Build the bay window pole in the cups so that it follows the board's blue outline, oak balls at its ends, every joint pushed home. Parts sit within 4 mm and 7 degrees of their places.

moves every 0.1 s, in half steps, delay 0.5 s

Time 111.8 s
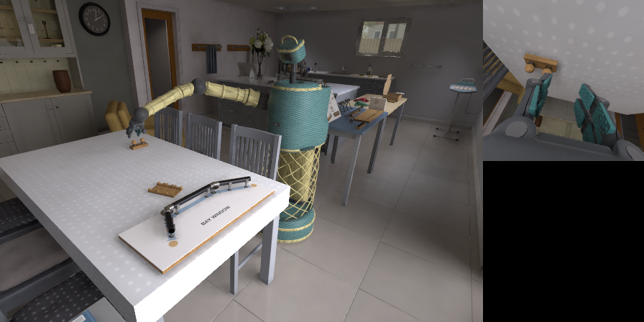C524 R314645682450571549430501428052e420572740

R482540583500508500500
R478548584502508500500
R474552576502506500500
R471552561500504500500
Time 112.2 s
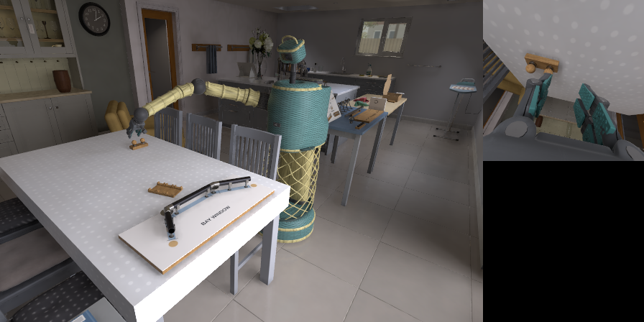C524 R313647687451571551429501430052e419572743

R473546548
R480530531500500502500
R489518516
R495506507
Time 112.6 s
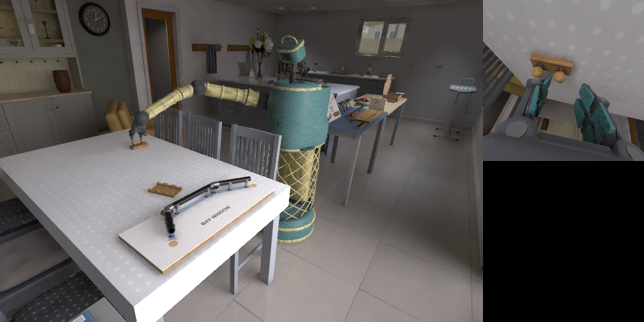C524 R308658705454571554425501434052e417577752

hold
hold
R502498498
R500500500
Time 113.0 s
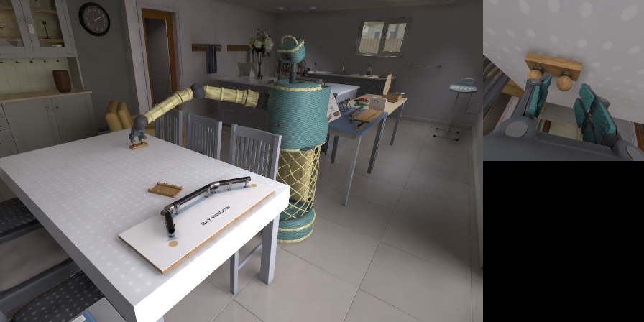C524 R304666712454571554424501435052e416582754

R493510507
R485520515498498500500
R481526518
R482526520
R487520515
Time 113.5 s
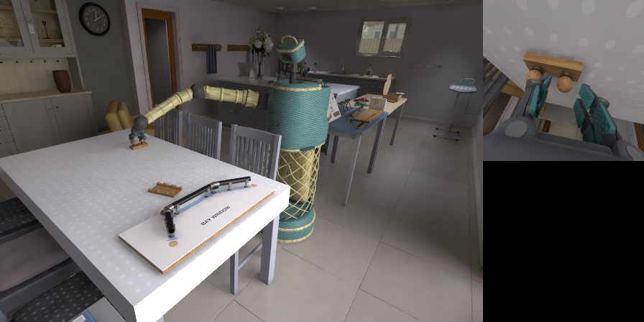C524 R303666713454571554424501434052e416583754

R492512510
R497504505
hold
hold
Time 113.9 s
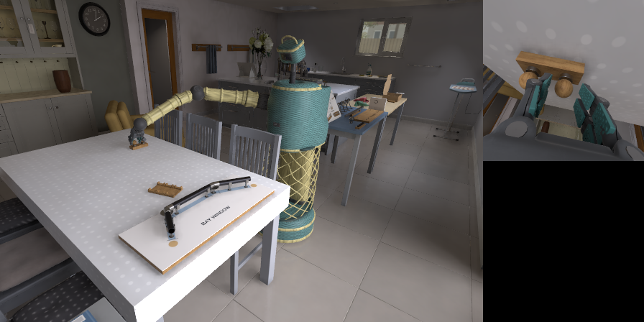C524 R299672717454571553425500434052e416587754

R502496500500500502460
R502498500500500500460
R502498500500500500460
R502498500500500500490
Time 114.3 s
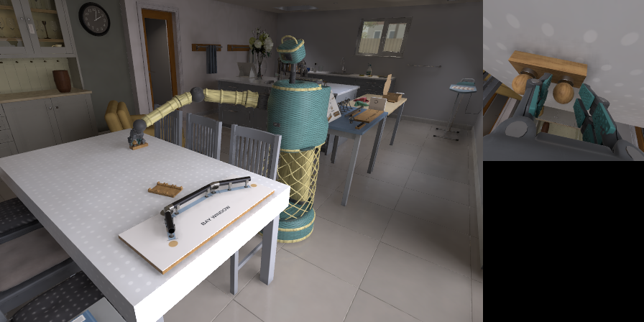C524 R298674718453571553425500434052e416589753

R502498500500500500490
R502498500500500500490
hold
hold
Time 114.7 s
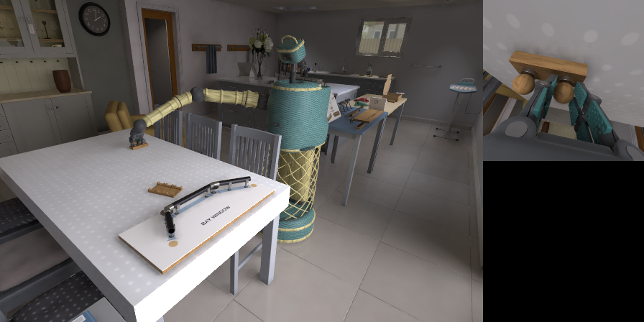C524 R298674718453571553425500434033e416588754

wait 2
R500470500
R502440500
R511412496
R525402491500502500500
R551418480495508497500
R579446468489516496500
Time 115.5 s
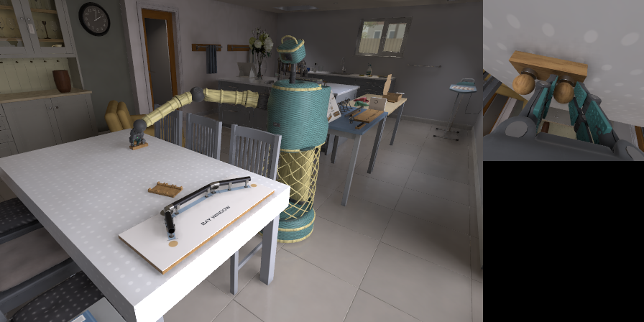C524 R298672718453571553425500434033e416587754

R594472461489518494500
R602492459488518492500
R604502459488520492500
R604502459486520493500
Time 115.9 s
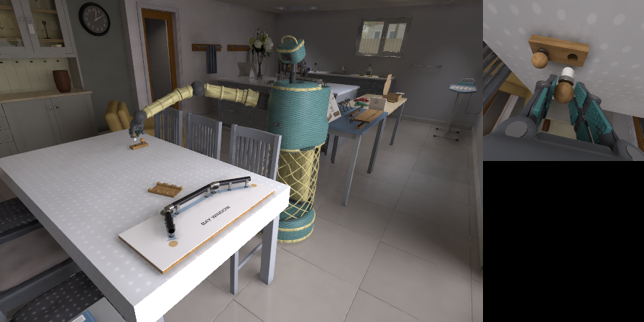C524 R304653716455572552424499435033e417575760

R604502457486518493500e502492522
R606500458486518493500
R606502458488518492500
R604502457488518492500
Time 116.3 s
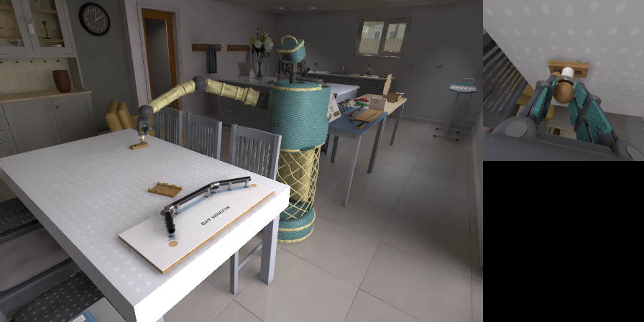C524 R325650707464578551416497446033e419568766

R604502457488518492500
R606502458486518493500
R606502458486518493500
R604502459488518492500
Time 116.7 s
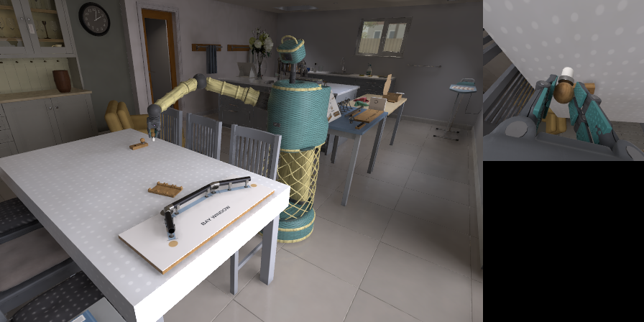C524 R350651697475585546409495459033e419566771

R604502457488518492500
R606502457486520493500e498504502
R604502457486520493500
R604502457486518493500
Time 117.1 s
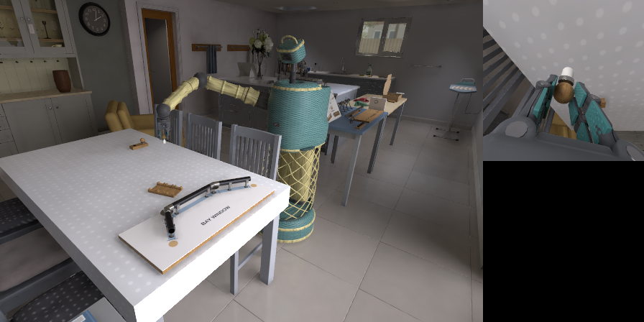C524 R372651688484590540404496471033e420564773

R602502451487518495500
R600502447485520497500
R597502442484520499500
R593502437484520499500
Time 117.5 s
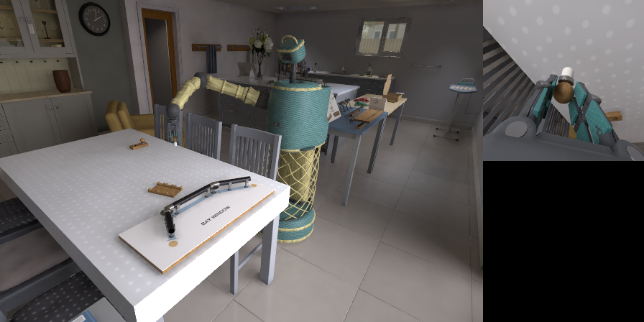C524 R391651679492594534401497484033e420563773

R593502435484520501500e502498467
R593502435482522502500
R593502435482522502500
R586502438484520501500
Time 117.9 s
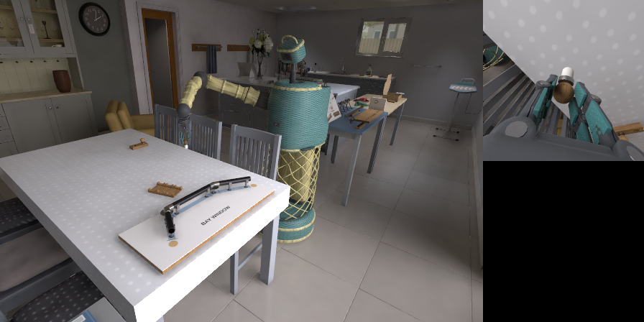C524 R412652668497597525400497497033e421561769

R555502460490512500500
R520502486
hold
hold
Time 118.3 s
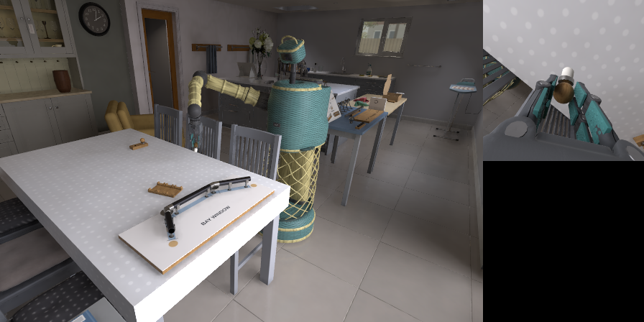C524 R432652654498599513401496514033e421559761

hold
hold
hold
R502500498
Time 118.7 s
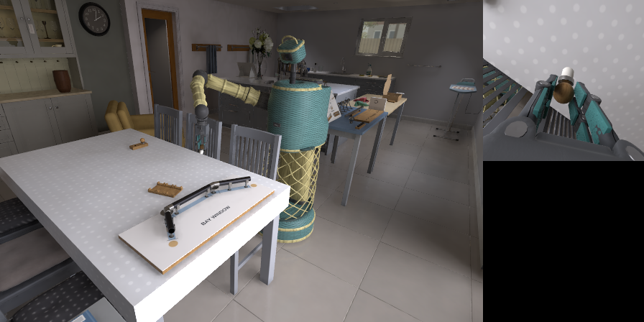C524 R438652649498600509402496519033e422558757

hold
hold
hold
hold
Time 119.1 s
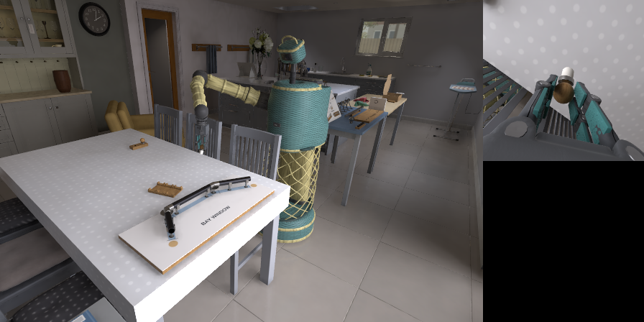C524 R439652649498600509402497519033e422559757

R538500474492508502500
R577500446486518503500
R593500435485520505500e512486438
R593500435484520503500e514488438
R589500437482520504500e518486435
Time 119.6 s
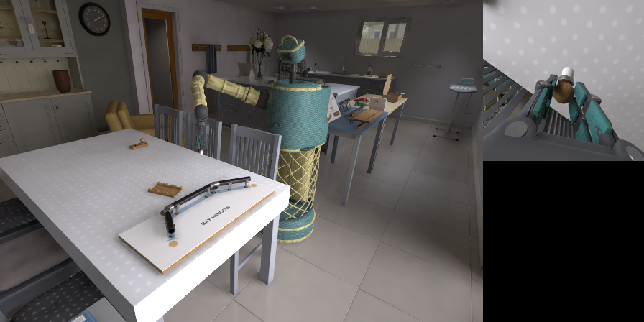C524 R439652649498600509402497519033e422559757

R589500437482520502500
R591500435482520502500
R593500435484520503500
R591500437483522505500
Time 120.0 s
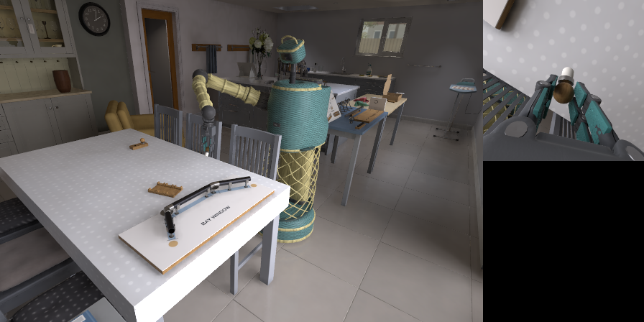C524 R454653637496600500405496531033e424555744

R590500439484524509500
R589500444484526513500e558472405
R589500444483528516500e568472401
R589502444483528516500e581472396
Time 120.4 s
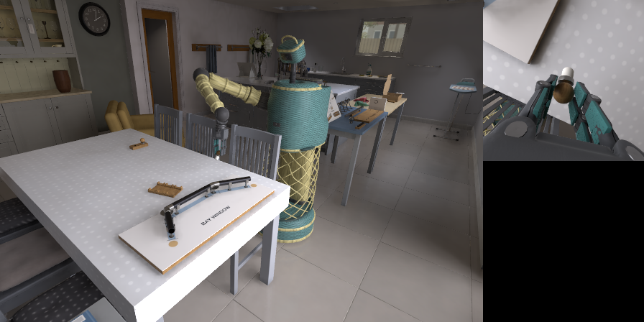C524 R476653621491599488412498547033e430551728

R589500446483528518500e591474392
R589500446485530517500
R589500444485530517500
R589502446485528517500
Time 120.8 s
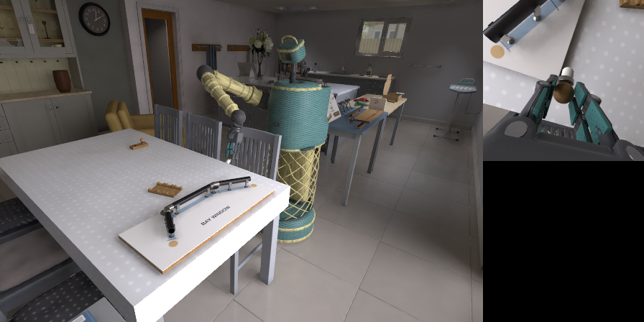C524 R495653608479595479423497564033e443545707

R585502446483528518500
R576510450483528518500
R560522455485526517500
R538542464490518510500
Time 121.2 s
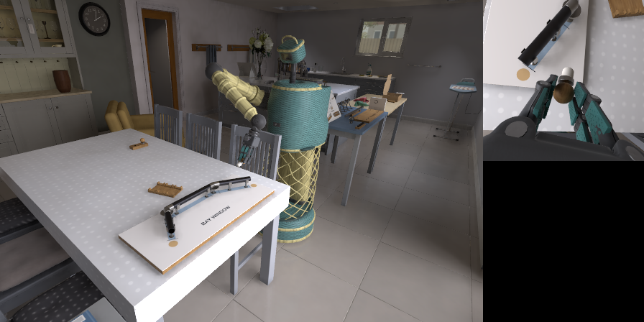C524 R511654597463590476438496578033e464540683

R519554472495508505500
R501548484
R495532493
R496516499
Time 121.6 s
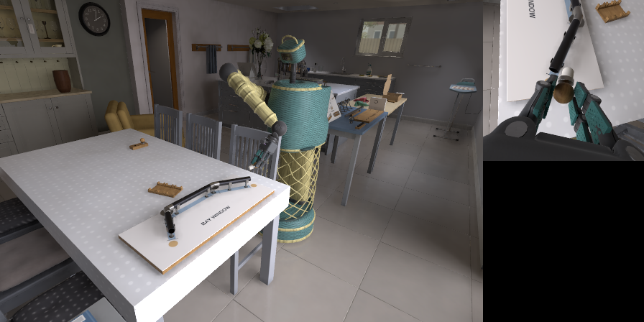C524 R529655585446581475456498590033e488542664

hold
hold
hold
hold
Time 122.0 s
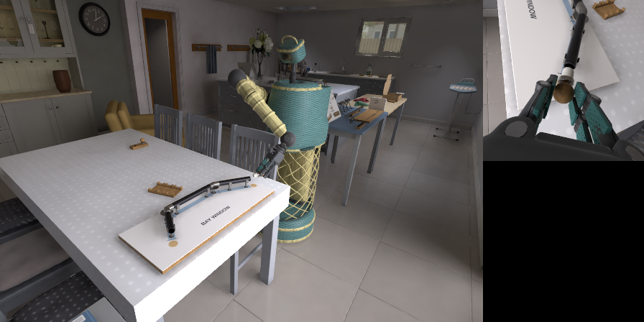C524 R532666580441577476462500593033e493549657

hold
hold
R498500500
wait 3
R488504500500502500500
R477508498498504500500
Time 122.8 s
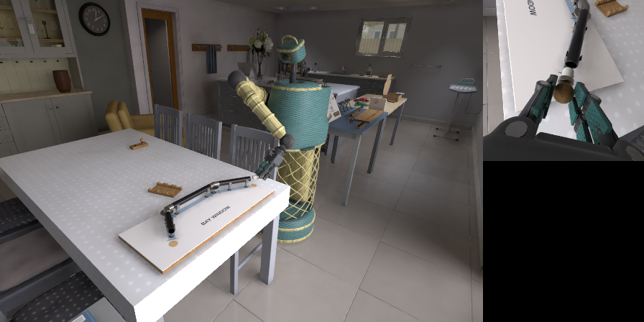C524 R532667580442578476462500592033e493550657

R476506494
R485500495
R493496495
R495496497498500502500
